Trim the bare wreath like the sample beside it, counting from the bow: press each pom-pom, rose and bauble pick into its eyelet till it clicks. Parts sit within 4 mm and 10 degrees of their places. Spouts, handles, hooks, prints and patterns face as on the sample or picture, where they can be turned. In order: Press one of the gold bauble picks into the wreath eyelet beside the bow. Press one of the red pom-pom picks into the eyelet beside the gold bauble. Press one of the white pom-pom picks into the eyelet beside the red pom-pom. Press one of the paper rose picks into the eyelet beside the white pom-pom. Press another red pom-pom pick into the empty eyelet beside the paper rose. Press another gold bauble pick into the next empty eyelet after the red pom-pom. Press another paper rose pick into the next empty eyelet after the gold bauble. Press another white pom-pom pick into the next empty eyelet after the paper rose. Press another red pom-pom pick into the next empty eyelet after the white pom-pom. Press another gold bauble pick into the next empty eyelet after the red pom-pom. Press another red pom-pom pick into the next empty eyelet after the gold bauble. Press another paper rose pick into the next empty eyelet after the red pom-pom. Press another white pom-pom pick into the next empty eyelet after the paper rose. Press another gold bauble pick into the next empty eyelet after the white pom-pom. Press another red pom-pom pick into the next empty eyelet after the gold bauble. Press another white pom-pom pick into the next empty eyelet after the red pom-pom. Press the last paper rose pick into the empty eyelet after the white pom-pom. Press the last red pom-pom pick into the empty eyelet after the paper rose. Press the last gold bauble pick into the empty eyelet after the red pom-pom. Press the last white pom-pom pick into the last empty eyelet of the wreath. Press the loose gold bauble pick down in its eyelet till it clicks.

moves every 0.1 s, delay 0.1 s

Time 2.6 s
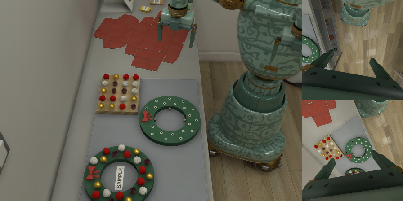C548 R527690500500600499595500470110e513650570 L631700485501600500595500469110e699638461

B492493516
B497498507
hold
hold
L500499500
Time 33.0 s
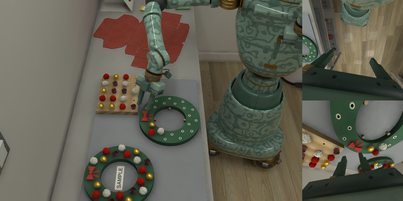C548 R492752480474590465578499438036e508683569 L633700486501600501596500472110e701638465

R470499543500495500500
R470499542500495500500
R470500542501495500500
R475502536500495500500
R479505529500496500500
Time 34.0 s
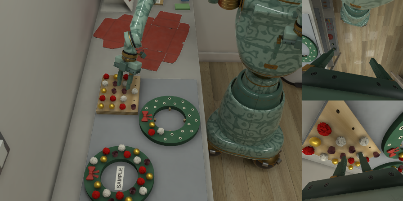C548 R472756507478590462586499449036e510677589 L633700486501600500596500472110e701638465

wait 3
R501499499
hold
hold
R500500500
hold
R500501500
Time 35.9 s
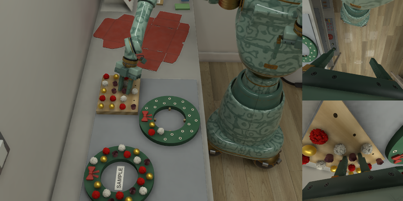C548 R472763507478590463586499449030e510679586 L633700486501600500596500472110e701638465

hold
R500500500500500500494
hold
R500499500500500500494
hold
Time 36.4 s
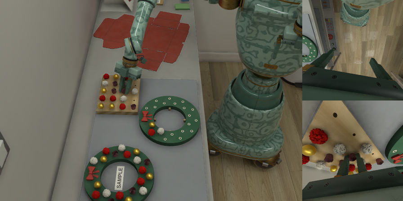C548 R472763506478590463586499449021e510679586 L633700486501600501596500472110e701638465

R500498500500500500494
R500493500
R501486500500499500500
R502477499500497500500
R505471495500495500500
R514472480499494500500
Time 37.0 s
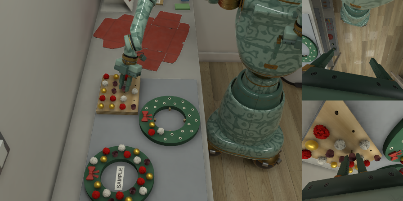C548 R473756506479590462587499451021e510677588 L633700486501600501596500472110e701638465

R523478466500494500500
R529488457500494500500
R531496455500494500500
R532500455500494500500
R532500455500494500500e497508464
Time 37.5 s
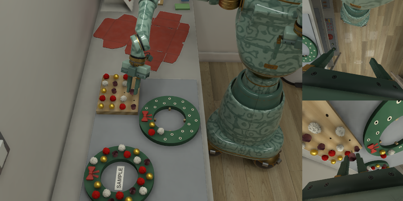C548 R486749487484590460592499461021e508681576 L633700486501600500596499472110e701638465

R532500455499494500500e499506462
R531499455499494500500e501506460
R532500455500494500500e503506459
R532499455500494500500
R532499455500494500500
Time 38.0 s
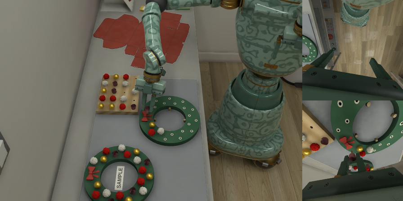C548 R502749463488590458596499472021e509684554 L633700486501600500596499472110e701638465

R532501456500493500500
R526507464499494500500
R520513472499494500500
R512515484499495500500
R506513493500496500500
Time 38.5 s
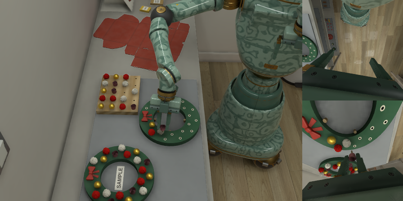C548 R516753444494590457598499483021e514689537 L633700486501600500596499472110e701638465

R502508498
hold
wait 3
R500499501
R500499502
hold
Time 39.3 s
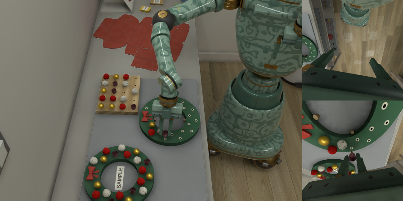C548 R517756442495590457599499485021e515690537 L633700486501600501596500472110e701638465

R500499501
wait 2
R500502500
R500506500
R500509500
R501510501
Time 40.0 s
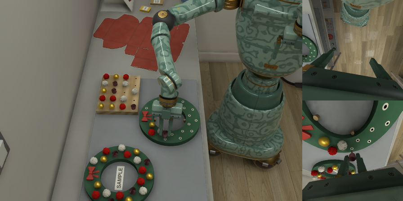C548 R516757443495590457599499485021e515691536 L633700486501600501596500472110e701638465

R501511501
R500513501
R500515500
R500515501
R499514501
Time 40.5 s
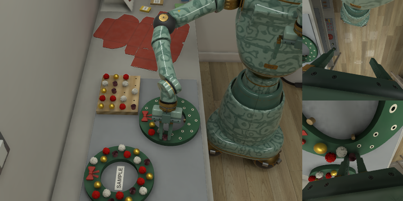C548 R517763442494590457599499485021e516694536 L633699486501600500596500472110e701638465

R499515501
R499505501501500500500
R499496501
R499493501
hold
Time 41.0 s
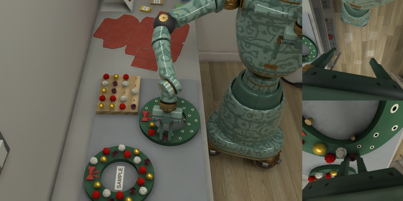C548 R517763443494590457599499485022e516693536 L633700486501600501596499472110e701638465

hold
hold
hold
R500501500
R500503501500500500510
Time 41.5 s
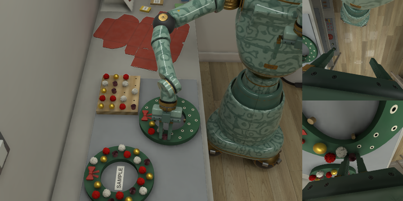C548 R517762443494590457599499485022e516693536 L633700486501600501596500472110e701638465

R500503501500500500507
hold
hold
R501499500
R501492500
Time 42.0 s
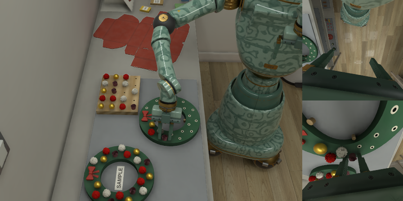C548 R516763443495590457599499485029e516694536 L633700486501600501596500472110e701638465

R500483502500500500508e497490501
R496476509500503500500e493485509
R491475519500506500500
R483483533500508500500
R477492544500508500500
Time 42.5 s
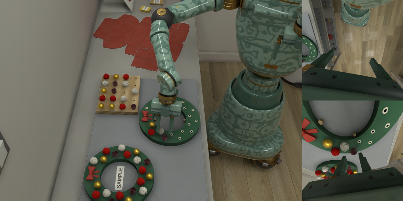C548 R514753448492590457598499480037e511687544 L633700486501600501596500472110e701638465

R474497551501508500500
R474499552501508500500
R474500552500508500500
R474500552500508500500
R475500552500508500500
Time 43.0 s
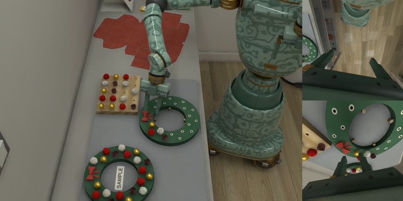C548 R500752474485590459594499465037e508683569 L633700486501600501596500472110e701638465

R475499551500508500500
R474499552501508500500
R474499551501508500500
R474500552500508500500
R475500551500507499500
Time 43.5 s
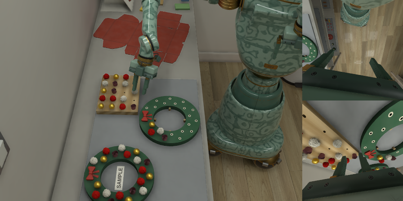C548 R487752501479590461588499452037e511676591 L633700486501600501596500472110e701638465

R475500551500508499500e513491534
R477500547500508500500
R480502541500508500500
R484505534501507500500
R489507522501506500500
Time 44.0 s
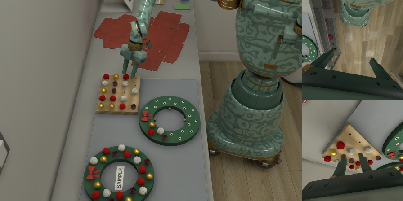C548 R475753525475590464580498440037e517672605 L633699486501600501596500472110e701638465

R494508512500505500500
R497505505
hold
hold
hold
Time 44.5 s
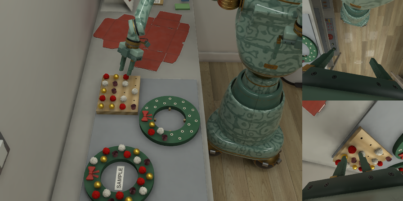C548 R472756530473590466576498436037e517671605 L633700486501600500596500472110e701638465

hold
R501500500
R501500499
hold
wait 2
R500509500
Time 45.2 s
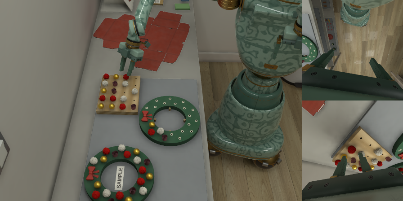C548 R473756530473590466577499436037e517671605 L633700486501600500596500472110e701638465

R500518500
R501519500
R501513501
R501506501
hold
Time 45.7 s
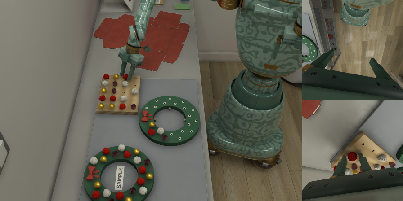C548 R473763530473590466577498436037e515673602 L633700486501600500596500472110e701638465

hold
R500500500501500501494
hold
R500499500500500500494
hold
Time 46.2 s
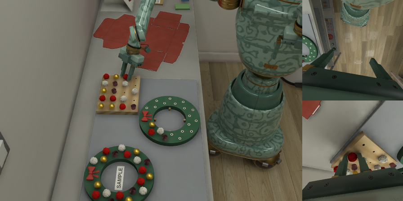C548 R473763530473590466577499436024e515673601 L633700486501600501596500472110e701638465

R500499501500501500494
hold
R500498500500500500494
R500493500
R500487500500500500494
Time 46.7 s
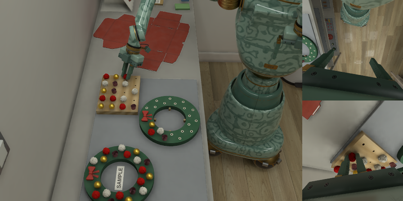C548 R472762530473590467576499435019e516673602 L633700486501600501596500472110e701638465

R502477499500499500500e505499510
R504470494500497500494
R512472481500497500500
R521480467500497500500
R526489458500497500504
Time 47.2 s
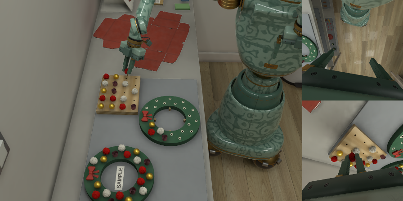C548 R477750522474590466579500438017e516672603 L633700487501600500596499472110e701638465

R527496457500497500500
R528499456499497500500
R527500456499497500500
R528500456500497500500
R528500456500497500500
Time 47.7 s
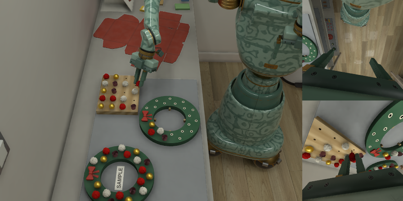C548 R492749499476590464582499443017e510677587 L633700486501600500596499472110e701638465

R528500457500497500500
R527499456499497500500
R528499455499497500500
R528499456500497500500
R528499457500497500500
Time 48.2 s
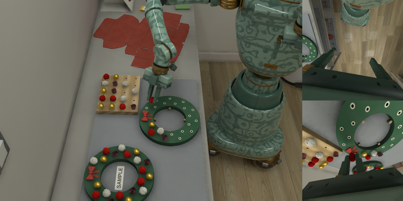C548 R506749476478590463585499447017e508684566 L633700486501600500596499472110e701638465

R528500456500497500500e505508454
R528500456499497500500e507505455
R527501458499497500500
R523506465500497500500
R518512473500497500500
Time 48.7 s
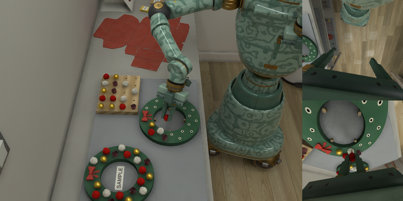C548 R520750453480590462588499452017e512688543 L633700486501600500596500472110e701638465

R511515484500497500500
R505514492
R502508498
hold
hold
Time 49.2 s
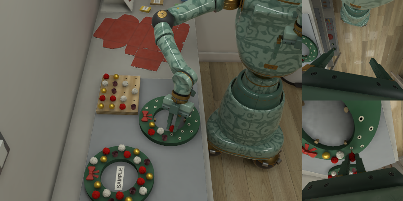C548 R523756449481590462589499454017e514691538 L633700486501600500596500472110e701638465

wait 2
R500499500
R500501500
R500504500
R500507501
R500509501
R500511501
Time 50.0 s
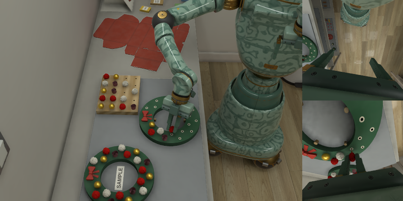C548 R523758449481590462589499454017e515692538 L633700486501600501596500472110e701638465

R500513501
R500514501
R500514501
R500513501
R500516501
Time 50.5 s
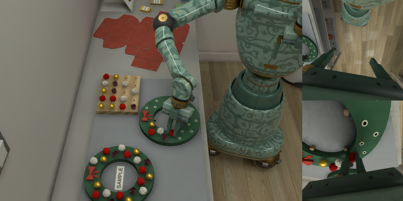C548 R523763448481590461589499454017e515695537 L633699487500600500596500472110e701638465

R500511501
R500500501
R500495501
R500494501
R500494501
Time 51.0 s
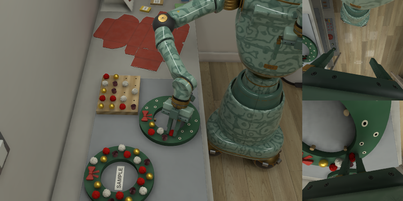C548 R523763448481590461589499454017e515694538 L633700486501600501596499472110e701638465

hold
hold
hold
R500501501
R500503500500499500512
R500503500
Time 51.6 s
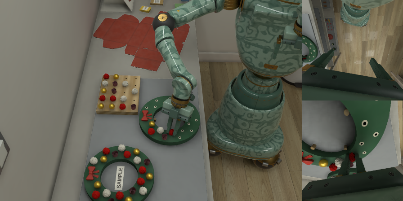C548 R523763448482590462589499454019e515694537 L633699486501600500596500472110e701638465

R500501501
hold
R501499501
R501492500
R499483501500501500508
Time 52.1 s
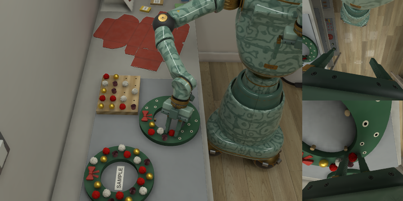C548 R523762449482590461589499455029e515694538 L633700486501600501596500472110e701638465

R494475508500502500500
R488474516500503500500
R480482527500503500500
R472492537500503500500e488488536
R469498542500503500500e489488541
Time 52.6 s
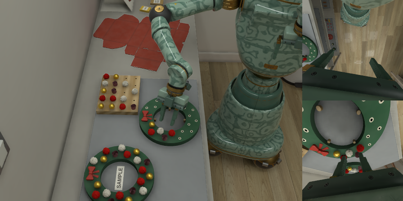C548 R515752459480590462587499451037e510688550 L633700486501600501596500472110e701638465

R468499542500503500500
R469500542500504500500
R468500542500504500500
R468499542501503500500
R468499542501503500500
